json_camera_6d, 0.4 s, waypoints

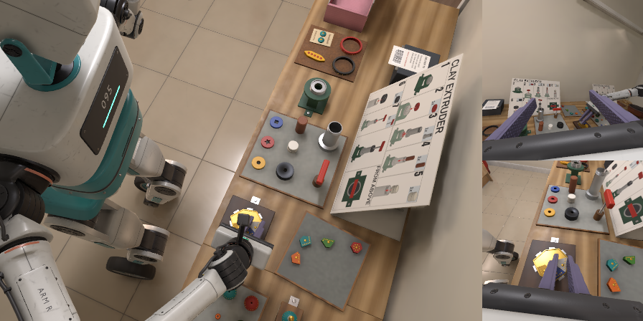R 38 164 993, 25 -19 95, 91 37 -16, 21. L -83 -391 857, 68 69 -23, -67 47 -57, 128. Base. Camera 1011, 1 -41 -91
{"right": {"position": [0.038, 0.164, 0.993], "rotation": [0.324, -0.908, -0.267, 0.913, 0.373, -0.162], "gripper": 0.021}, "left": {"position": [-0.083, -0.391, 0.857], "rotation": [0.290, -0.548, -0.785, -0.671, 0.468, -0.575], "gripper": 0.128}, "base": [0.000, 0.000, 0.000]}

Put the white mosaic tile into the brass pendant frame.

{"right": {"position": [0.038, 0.164, 0.993], "rotation": [0.323, -0.908, -0.267, 0.913, 0.373, -0.163], "gripper": 0.036}, "left": {"position": [-0.083, -0.391, 0.857], "rotation": [0.290, -0.548, -0.785, -0.671, 0.468, -0.575], "gripper": 0.128}, "base": [0.000, 0.000, 0.000]}
